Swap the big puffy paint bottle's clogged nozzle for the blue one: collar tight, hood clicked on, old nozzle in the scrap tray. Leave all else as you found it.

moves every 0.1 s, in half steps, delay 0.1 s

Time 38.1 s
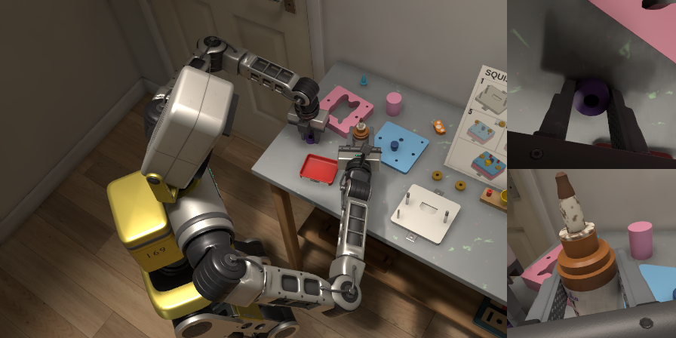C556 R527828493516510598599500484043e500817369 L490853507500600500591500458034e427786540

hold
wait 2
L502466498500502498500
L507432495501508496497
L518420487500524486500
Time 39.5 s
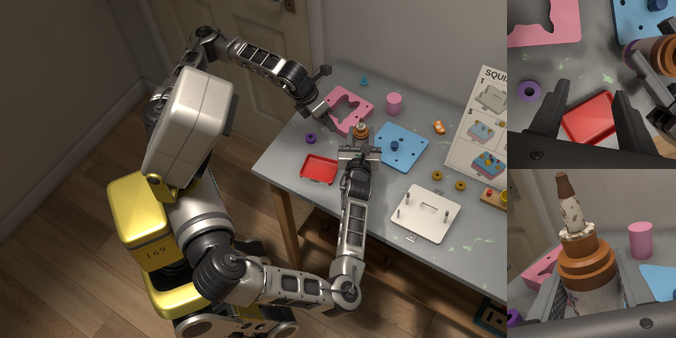C556 R527828493516510598599500484043e500817369 L506822496540592496540478411043e426777542

L544436469525548462500
L542436469529546462500
L540440470528542464500e508480499
Re500500500 L524462480518526477500e504486499
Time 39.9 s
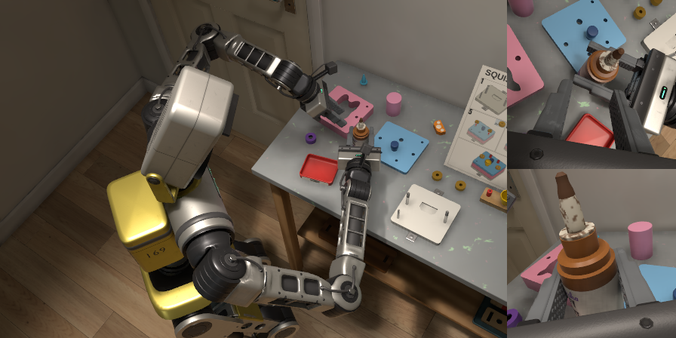C556 R527828493516510598599500484043e500817369 L515808490562578494501491400038e428775541

L507486493508508491497
L500498500500500498500
hold
hold
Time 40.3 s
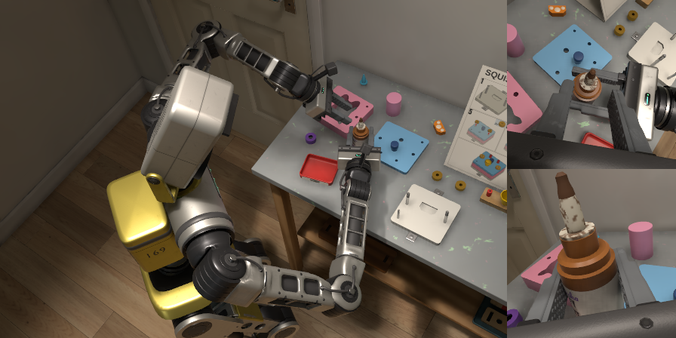C556 R527828493516510598599500484043e500817369 L518803487569572493489501401035e429773541

hold
L525526498500500500489
L547550496
L547550496
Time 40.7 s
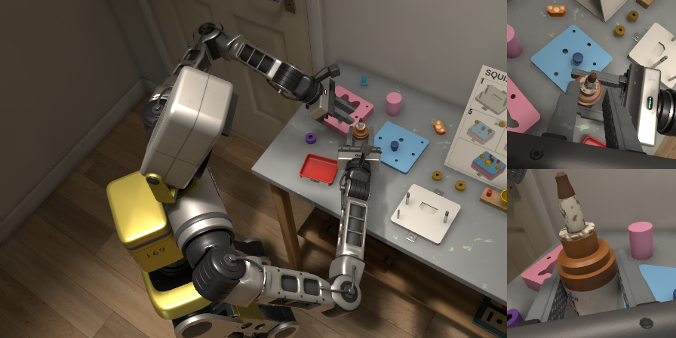C556 R527828493516510598599500484043e500817369 L523809487569572492489500401024e432776539

L531532497
L514514498
hold
L500500500
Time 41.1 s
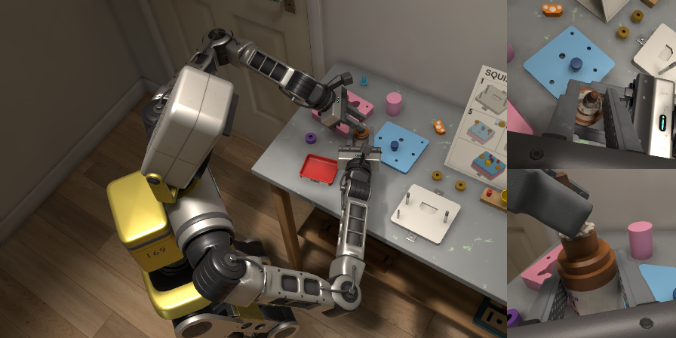C556 R527828493516510598599500484043e500817369 L527813486569572492489500401024e435778538

L500500500500500500476
L500500500
hold
hold
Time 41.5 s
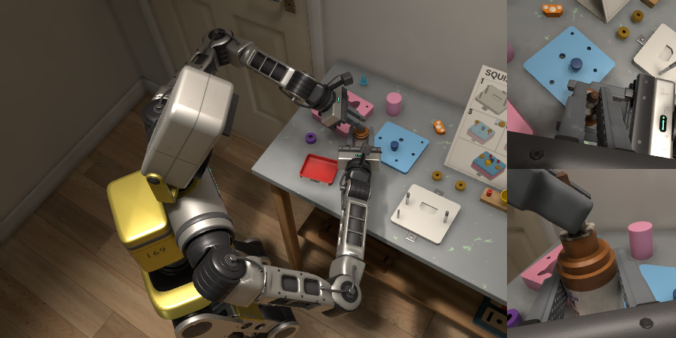C556 R527828493516510598599500484043e500817369 L527813486569572492489500401012e435778538

hold
hold
L496478499
L488462498500504500500
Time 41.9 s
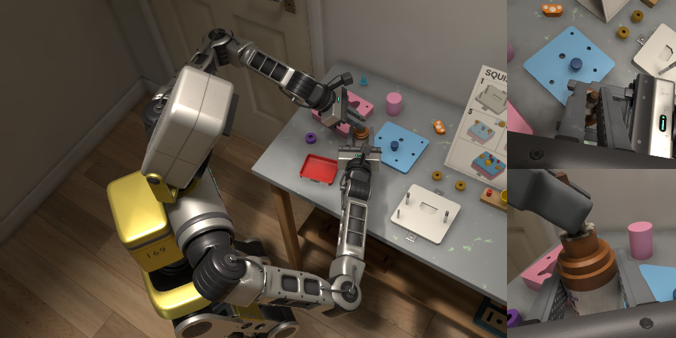C556 R527828493516510598599500484043e500817369 L527813486569572492489500401012e435778538

L457470491500512500500
L429494486500522500500
L421526497500528500500
L427552510500530502500
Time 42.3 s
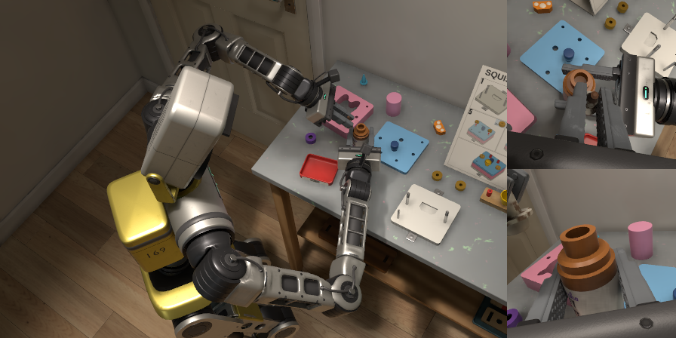C556 R527828493516510598599500484043e500817369 L517808484568572485478501402012e429776541

L435572509500530502500e419512521
L439580500498530500500
L442582482500530500500
L444580470500530500500
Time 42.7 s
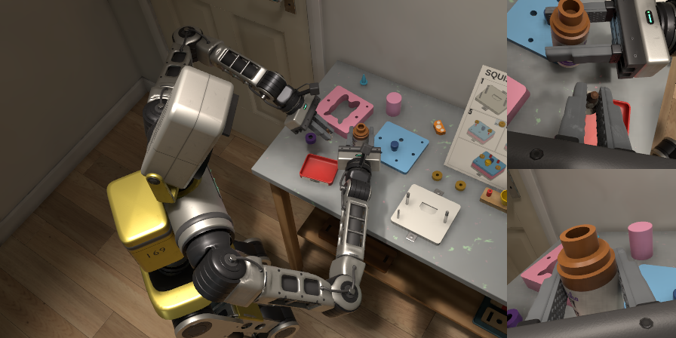C556 R527828493516510598599500484043e500817369 L503824485563572470457500410012e412779545

L448574473500526500500
L452566482500522500500
L471540491500514502500
L490516498
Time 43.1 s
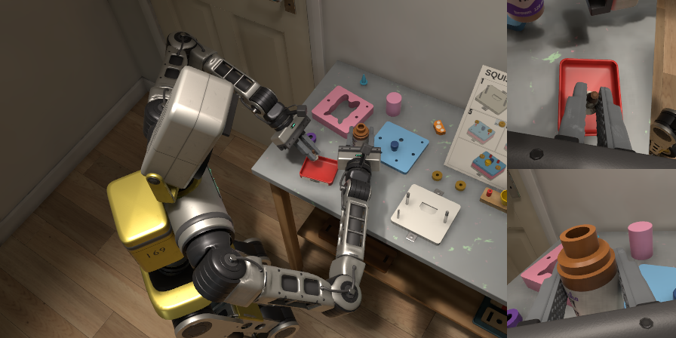C556 R527828493516510598599500484043e500817369 L492839480557572460442500419012e406783545

hold
hold
L514518488
L528536478
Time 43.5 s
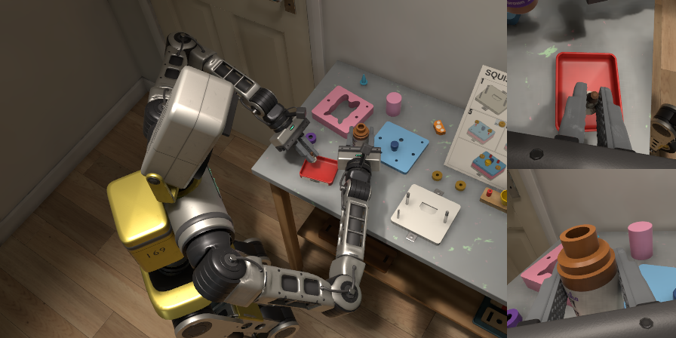C556 R527828493516510598599500484043e500817369 L492840480556572459441500419012e405784545

L525542482
L512532492
L502520498
L502508500500500498519
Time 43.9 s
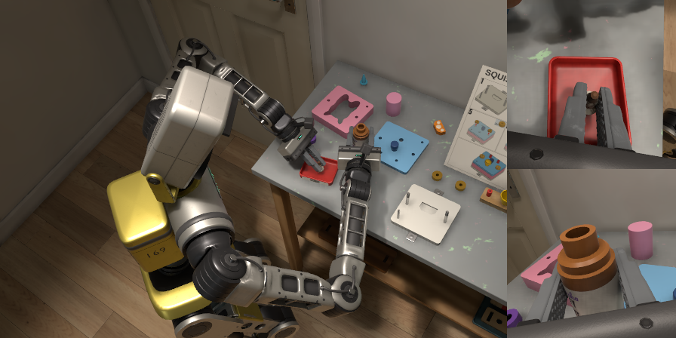C556 R527828493516510598599500484043e500817369 L497848477556572459441500419012e412789543

L500502500
hold
hold
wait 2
L494466509500498500500e491474507
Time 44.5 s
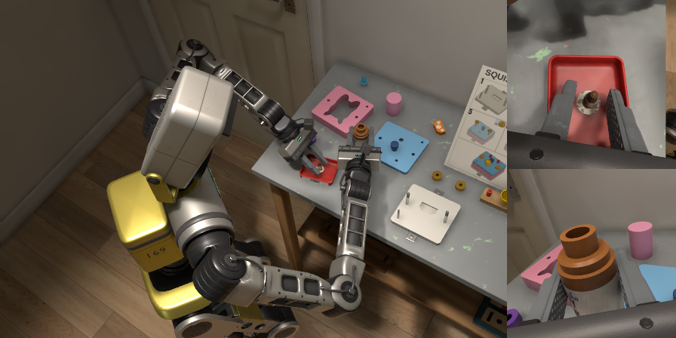C556 R527828493516510598599500484043e500817369 L497848477556572459441500419031e412789543

L490434523500496500500
L495436550500486500500
L507458578500476500500
L520474597500470500500
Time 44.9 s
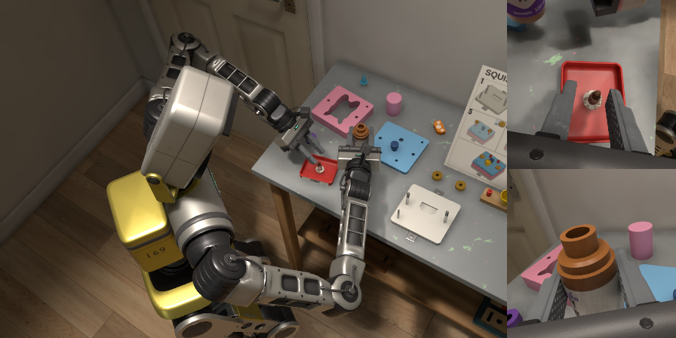C556 R527828493516510598599500484043e500817369 L496837484559572463447500415031e404782545

L529486604500466500500
L538496606500464500500
L545502605500464500503
L551506602500464498500
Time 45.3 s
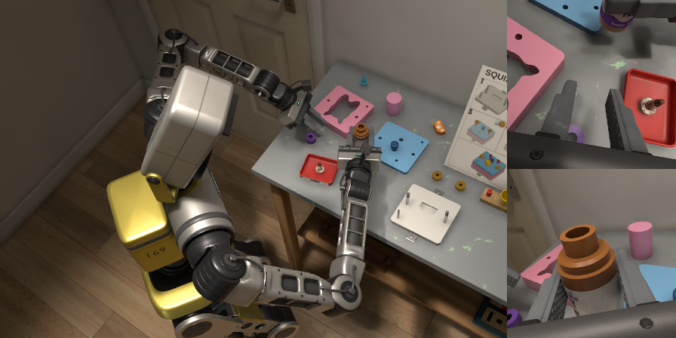C556 R527828493516510598599500484043e500817369 L501835504566572477466500406031e401780545

L554510601500462498500
L554510601500462498500e535504498
L554512601500464500500
L556510601500464498500
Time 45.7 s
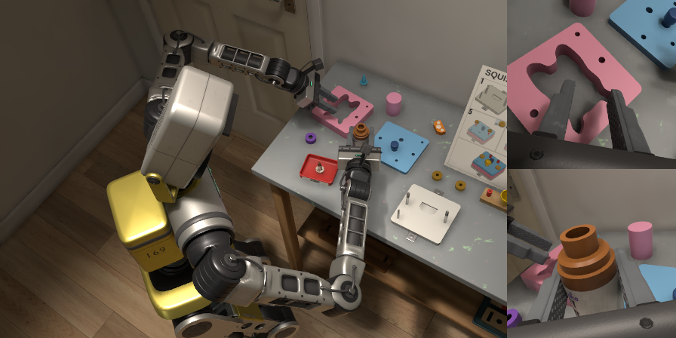C556 R527828493516510598599500484043e500817369 L512836525570571495493500400034e405781545

L556512601500464498503
L554512601502464500500
L551512594502466500500
L533508558500478498500
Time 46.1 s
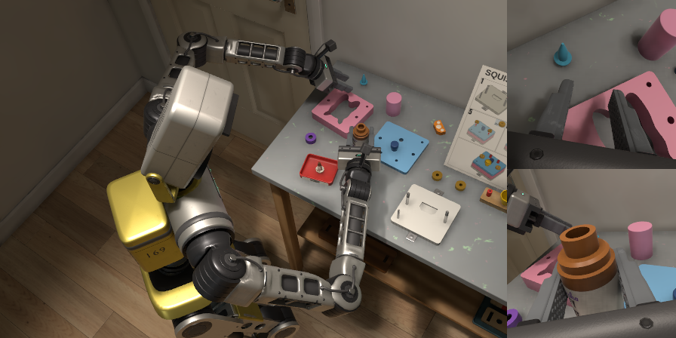C556 R527828493516510598599500484043e500817369 L524839547569571513519500402037e415784544

hold
L500498500502498500500
hold
hold
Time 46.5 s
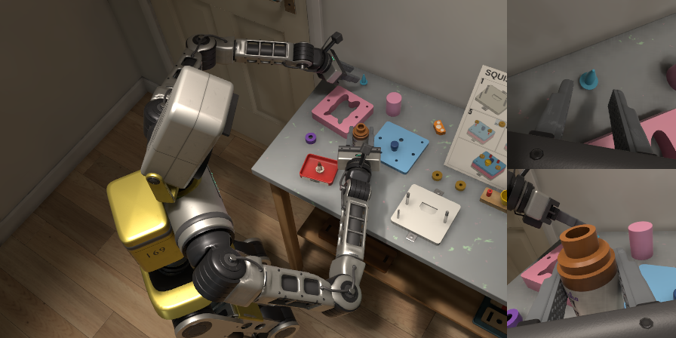C556 R527828493516510598599500484043e500817369 L528840555568571520529500404037e420786542

hold
L523526508500500500487
L546548514
L547548512
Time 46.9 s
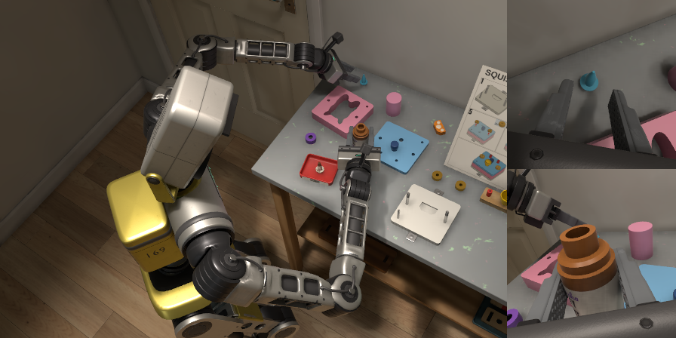C556 R527827493516510598599500484043e500817369 L529841555568571521529500404026e422786541

L531530509
L515516505
L506506501
hold
